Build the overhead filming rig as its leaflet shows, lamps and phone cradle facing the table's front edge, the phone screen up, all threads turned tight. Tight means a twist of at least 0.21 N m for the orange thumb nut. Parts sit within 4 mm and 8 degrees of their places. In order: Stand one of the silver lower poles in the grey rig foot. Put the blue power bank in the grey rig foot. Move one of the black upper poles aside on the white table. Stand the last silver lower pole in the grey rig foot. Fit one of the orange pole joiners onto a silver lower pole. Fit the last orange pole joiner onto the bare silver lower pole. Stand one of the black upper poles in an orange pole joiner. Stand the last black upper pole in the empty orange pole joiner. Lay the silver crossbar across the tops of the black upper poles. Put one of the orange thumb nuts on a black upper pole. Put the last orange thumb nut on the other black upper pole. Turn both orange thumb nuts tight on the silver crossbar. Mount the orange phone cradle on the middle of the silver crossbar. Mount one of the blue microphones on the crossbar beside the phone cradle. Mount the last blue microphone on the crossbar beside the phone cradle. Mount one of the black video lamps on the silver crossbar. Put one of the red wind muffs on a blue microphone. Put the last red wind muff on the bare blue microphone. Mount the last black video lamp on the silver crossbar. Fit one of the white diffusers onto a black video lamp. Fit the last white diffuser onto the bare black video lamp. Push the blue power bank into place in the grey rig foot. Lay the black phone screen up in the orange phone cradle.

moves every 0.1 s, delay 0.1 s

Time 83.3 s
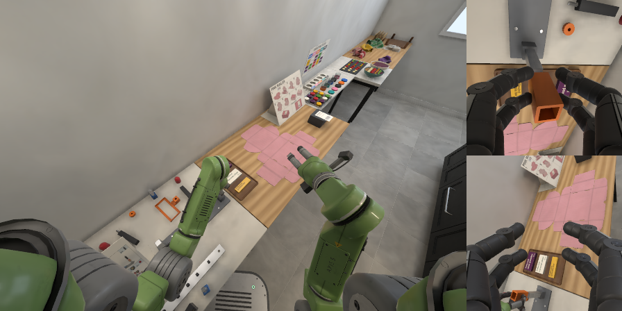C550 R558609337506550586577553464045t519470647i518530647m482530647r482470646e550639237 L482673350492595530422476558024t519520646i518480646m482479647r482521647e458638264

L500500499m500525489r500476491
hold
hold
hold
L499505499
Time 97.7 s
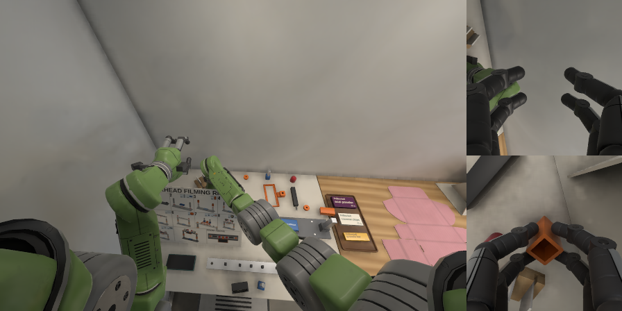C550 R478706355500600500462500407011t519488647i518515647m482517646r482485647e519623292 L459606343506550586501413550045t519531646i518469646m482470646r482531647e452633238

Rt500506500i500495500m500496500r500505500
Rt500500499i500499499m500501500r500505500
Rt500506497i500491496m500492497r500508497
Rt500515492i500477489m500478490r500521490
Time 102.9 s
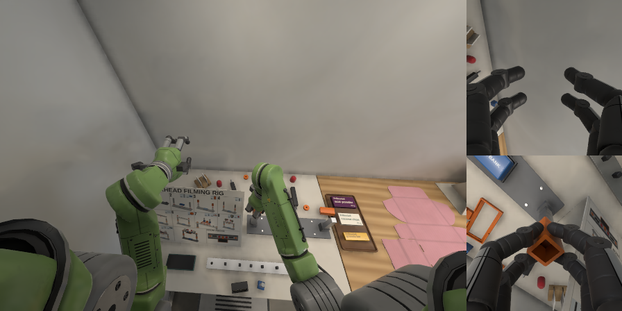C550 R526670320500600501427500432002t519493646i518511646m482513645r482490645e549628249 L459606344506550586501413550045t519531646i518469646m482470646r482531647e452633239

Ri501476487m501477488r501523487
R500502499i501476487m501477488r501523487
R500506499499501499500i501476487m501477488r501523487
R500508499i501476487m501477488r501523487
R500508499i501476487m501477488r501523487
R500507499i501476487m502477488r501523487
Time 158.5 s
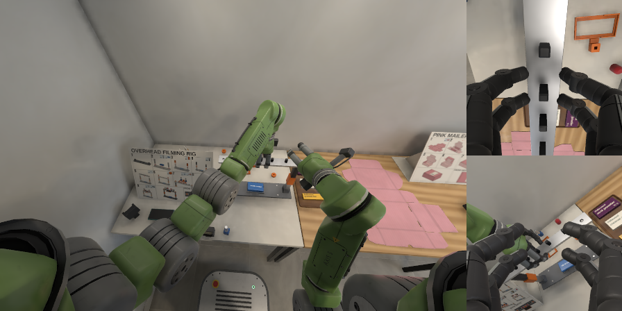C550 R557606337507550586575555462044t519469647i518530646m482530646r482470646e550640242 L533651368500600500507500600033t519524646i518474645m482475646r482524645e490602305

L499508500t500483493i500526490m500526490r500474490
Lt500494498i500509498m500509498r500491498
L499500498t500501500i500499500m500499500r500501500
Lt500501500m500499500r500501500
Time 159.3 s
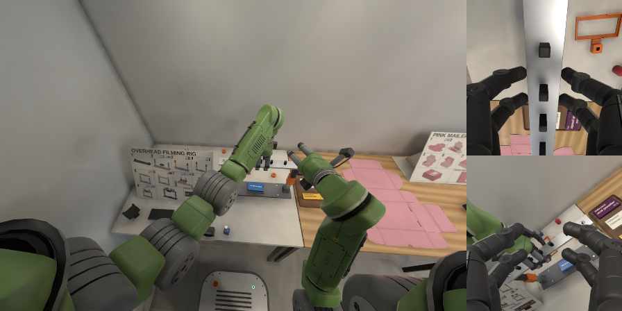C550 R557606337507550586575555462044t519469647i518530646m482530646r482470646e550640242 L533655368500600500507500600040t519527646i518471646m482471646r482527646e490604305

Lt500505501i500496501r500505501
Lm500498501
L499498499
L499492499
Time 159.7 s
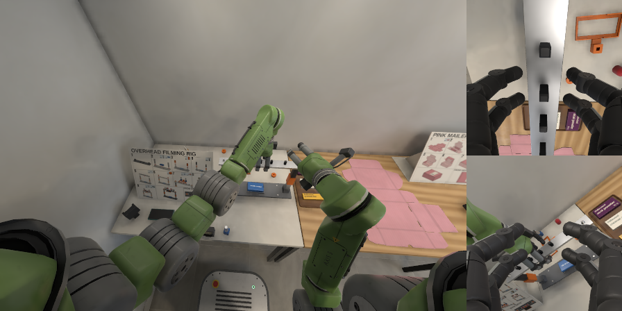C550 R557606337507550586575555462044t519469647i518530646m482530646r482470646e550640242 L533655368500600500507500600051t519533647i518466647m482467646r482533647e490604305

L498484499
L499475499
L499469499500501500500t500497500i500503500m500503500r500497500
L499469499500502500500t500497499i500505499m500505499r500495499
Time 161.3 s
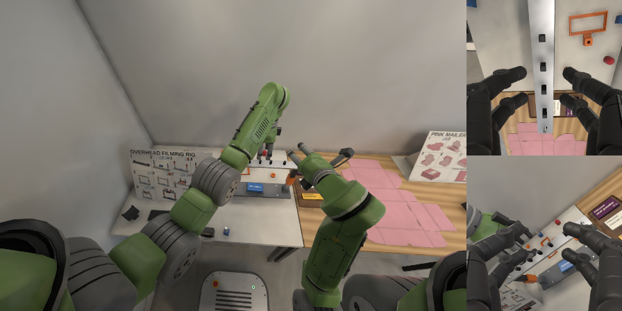C550 R557606338507550587575555463044t519469647i518530646m482530646r482470646e549640246 L532635369500600500511500599042t519529647i518471647m482472647r482528647e489592311

B538523471
B545527467
B549530463
B552531460
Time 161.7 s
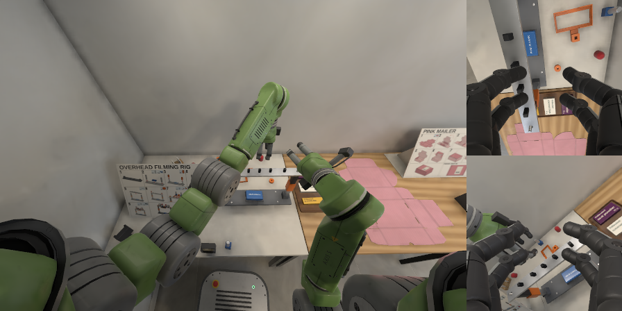C550 R557606338507550586575555463044t519469647i518530646m482530646r482470646e549640245 L532636369500600500511500599042t519529647i518471647m482472647r482528647e490592310

B553531459
B554531459
L500499498 B551531461
B548529463
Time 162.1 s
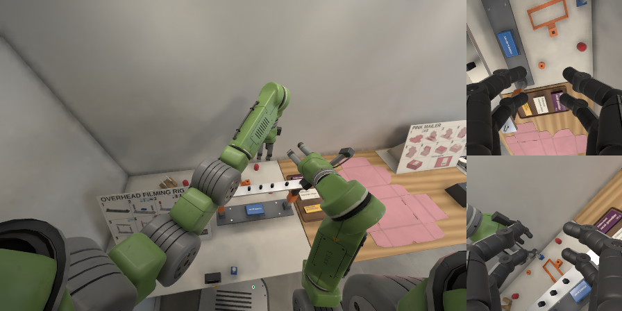C550 R557606337507550586575554462044t519469647i518530646m482530646r482470646e549640244 L533636368500600500511500599042t519529647i518471647m482472647r482528647e490592309

B543526467
B537522472
B529518477
B521513483
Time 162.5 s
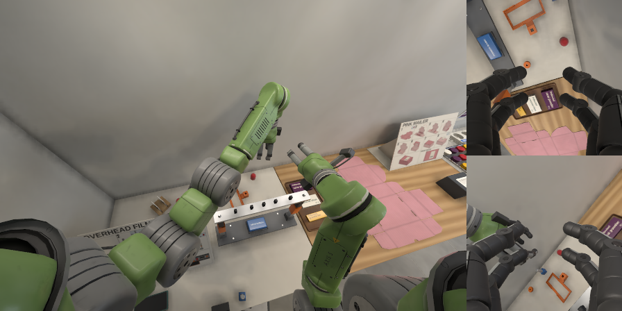C551 R557606337507550586575554462044t519469647i518530646m482530646r482470646e551640241 L533636368500600500511500599042t519529647i518471647m482472647r482528647e491592305

B512508491
hold
hold
hold
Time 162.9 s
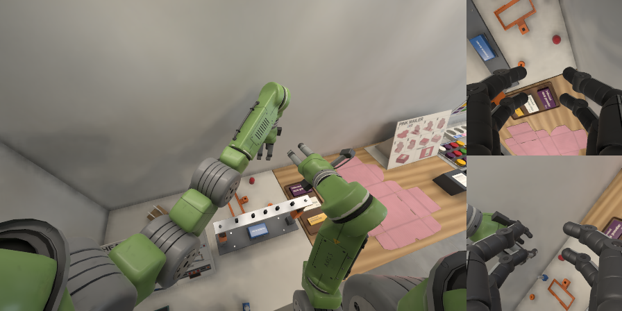C551 R557606336507550586575554462044t519469647i518530646m482530646r482470646e551640240 L533636367500600500511500599042t519529647i518471647m482472647r482528647e491592305

hold
hold
hold
hold
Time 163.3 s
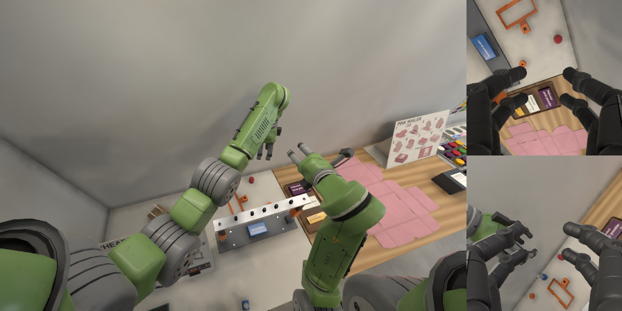C550 R557606338507550586575555462044t519469647i518530646m482530646r482470646e550640243 L533636369500600500511500599042t519529647i518471647m482472647r482528647e490592307

hold
hold
hold
L501511496500502500500
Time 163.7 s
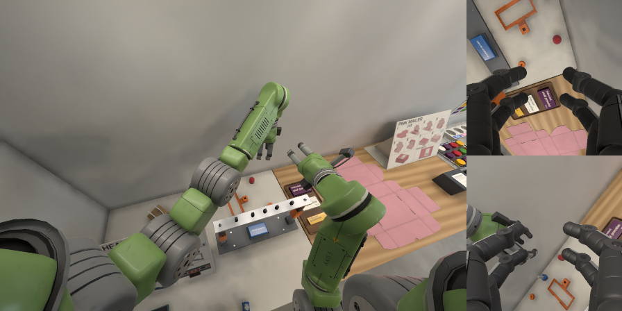C550 R557606337507550586575555462044t519469647i518530646m482530646r482470646e551640242 L533636368500600500511500599042t519529647i518471647m482472647r482528647e490592306

L504526495501504500500
L507541493501505500500
L509549492502506500500
L509553490502507500500
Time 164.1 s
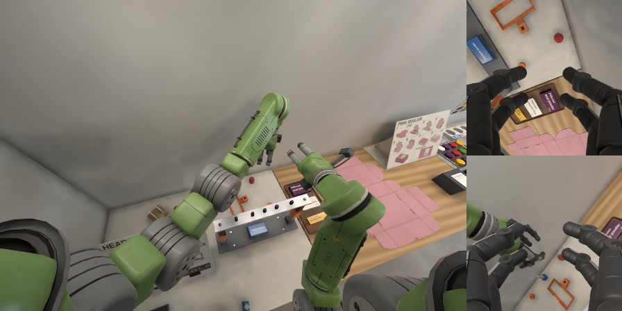C550 R557606337507550586575555462044t519469647i518530646m482530646r482470646e551640242 L535649366500600501517499599042t519529647i518471647m482472647r482528647e491603304

L510552489502508500500
L510552489502508500500
L509552488501507500500
L509551483500507499500
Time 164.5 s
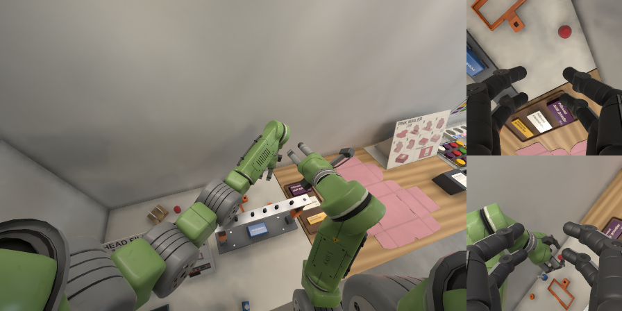C550 R557606337507550586575555462044t519469647i518530646m482530646r482470646e550640242 L540672362499600503528498596042t519529647i518471647m482472647r482528647e492614300

L509549478500507499500
L508547475500507500500
L507545473499507500500
L506539475499506499500
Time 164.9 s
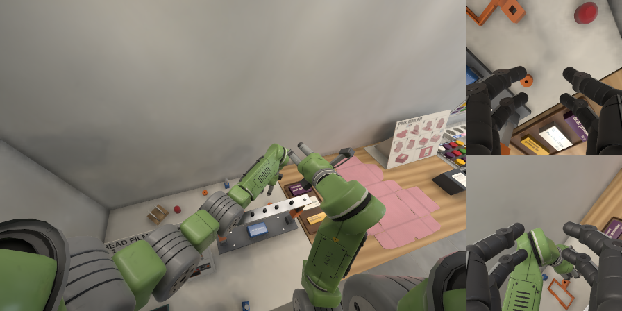C550 R557606337507550586575555462044t519469647i518530646m482530646r482470646e550640242 L543691354499600502537499593042t519529647i518471647m482472647r482528647e493620296

L504531480499504499500
L502520486499503499500
L501512491500502499500
hold
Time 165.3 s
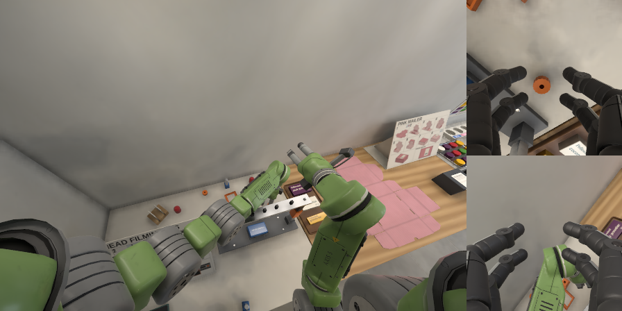C550 R557606337507550586575555462044t519469647i518530646m482530646r482470646e550640243 L546705346500600500544500590042t519529647i518471647m482472647r482528647e493625292

L499501498
hold
hold
L499507499
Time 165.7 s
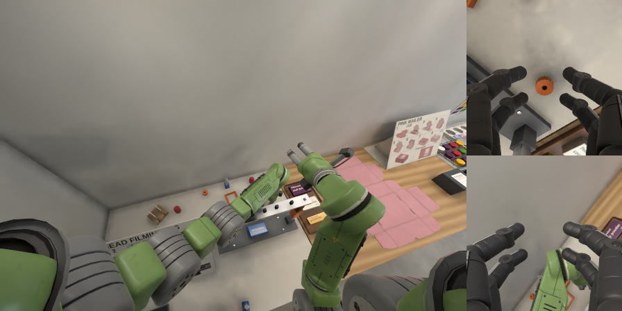C550 R557606337507550586575555462044t519469647i518530646m482530646r482470646e550640243 L546707345500600500544500590042t519529647i518471647m482472647r482528647e493625291

L499516499
L500520499
L500518500
L499511500500500500500
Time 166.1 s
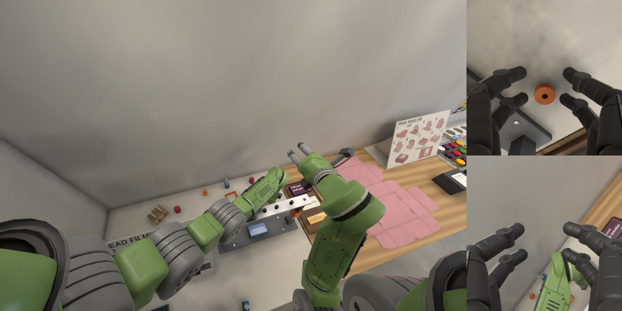C550 R557606337507550586575555462044t519469647i518530646m482530646r482470646e550640243 L546714345500600500544500590042t519529647i518471647m482472647r482528647e495624293

hold
hold
Lt500496500i500503500m500503500r500497500
Lt500494500i500505500m500505500r500495500
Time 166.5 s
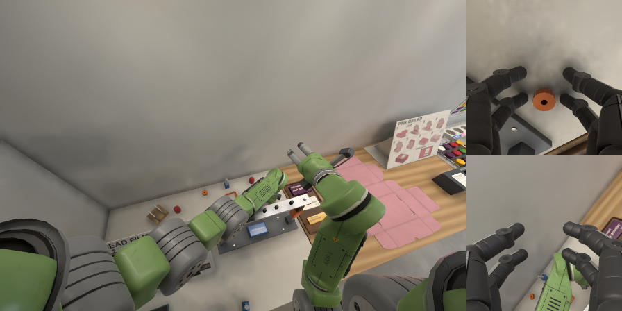C550 R557606337507550586575555462044t519469647i518530646m482530646r482470646e550640243 L546716345500600500544500590041t519529647i518472647m482472647r482528647e496623294

Lm500505500r500495500
Lt500494500i500505500m500505500r500495500
Lt500495500i500505500m500505500r500495500
Li500505500
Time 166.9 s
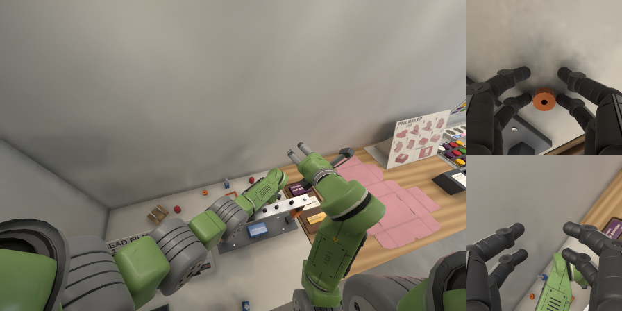C550 R557606337507550586575555462044t519469647i518530646m482530646r482470646e550640243 L546715345500600500544500590027t519521647i518477647m482478647r482522647e496623294

Lt500494498i500508498m500508498r500492498
Lt500499500i500502500m500502500r500498500
L499498499t500501500m500502500r500498500
L499492499m500502500r500498500
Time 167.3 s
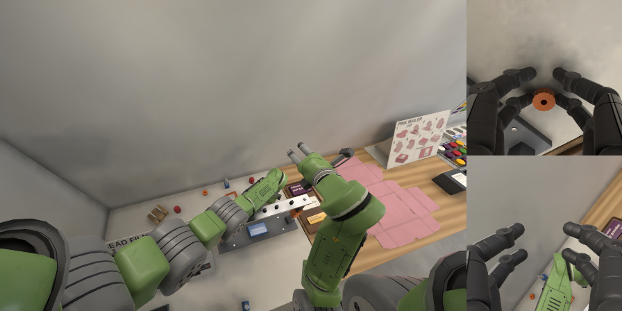C550 R557606337507550586575555462044t519469647i518530646m482530646r482470646e550640243 L546715345500600500544500590020t519518646i518482646m482479647r482521647e496623294

L499485499m500503499r500497499
L499482499
L499483499m500504499r500496499
L499489499
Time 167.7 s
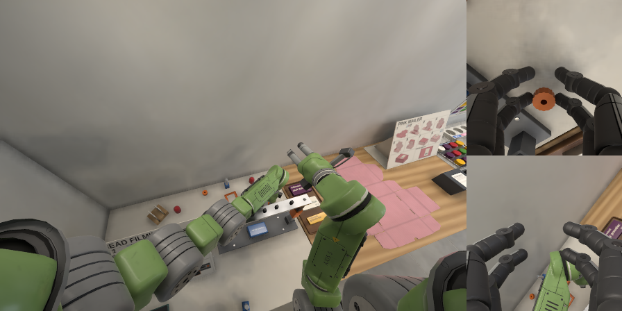C550 R557606337507550586575555462044t519469647i518530646m482530646r482470646e550640243 L546709345500600500544500590022t519519647i518481646m482479647r482521647e494625292

Lr500496499
Lm500504499
Lr500495499
Lm500505499
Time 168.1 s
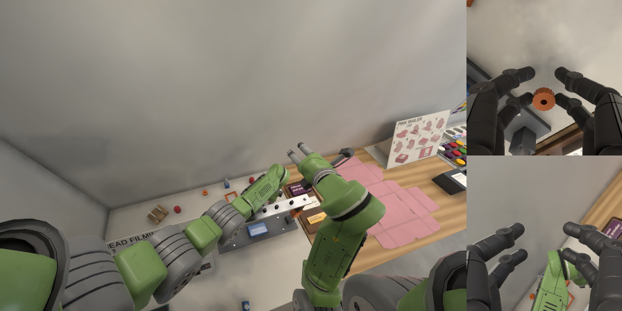C550 R557606337507550586575555462044t519469647i518530646m482530646r482470646e550640243 L546708345500600500544500590022t519519647i518481646m482479647r482521647e494625292

hold
L497493501500498500500
L494483506500495501500m500506498r500495498
L489472512500490502500r500494498
L485461517500486503500
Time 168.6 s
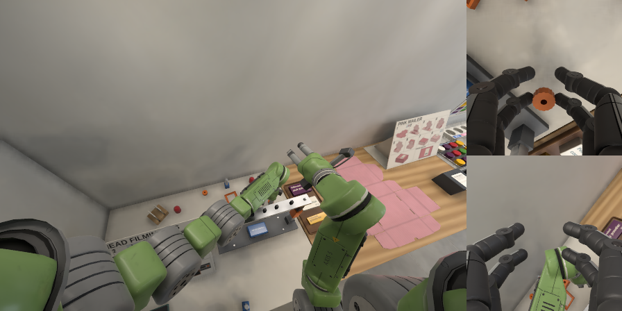C550 R557606337507550586575555462044t519469647i518530646m482530646r482470646e550640243 L545705346499600500541500591022t519519647i518481646m482480647r482520647e493624292

L483455517500484504500
L482453515500483504500m500506498
L481452514501482503500r500493498
L481451511501482502500
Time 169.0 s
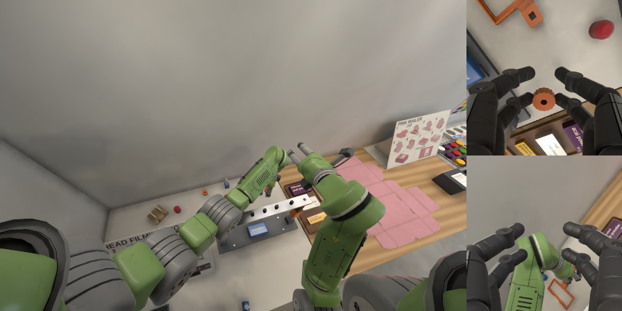C550 R557606337507550586575555462044t519469647i518530646m482530646r482470646e550640242 L538684354494600500516501599022t519519647i518481646m482480647r482520647e490619296

L480451508500481502500
L480451506500481501500m500507498
L479450505500480500500
Re500501501 L479450502500479500500r500492498e492475504
